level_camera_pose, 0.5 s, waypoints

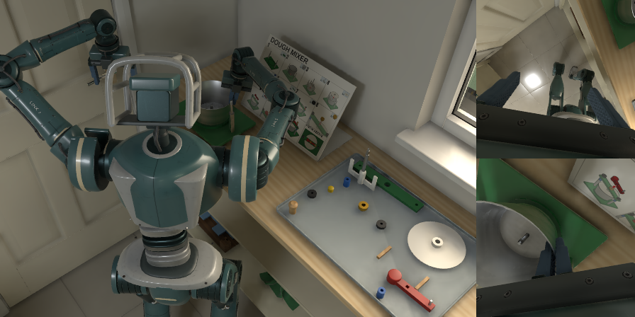R -30 1292 1523, -19 98 2, 98 19 -5, 4. L -388 1026 1306, 0 100 0, 100 0 -10, 110. Base. Camera 2203, -1 73 69, 100 1 0
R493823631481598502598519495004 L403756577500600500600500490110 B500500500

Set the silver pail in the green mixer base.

R493824630480598503598520495000 L403757577
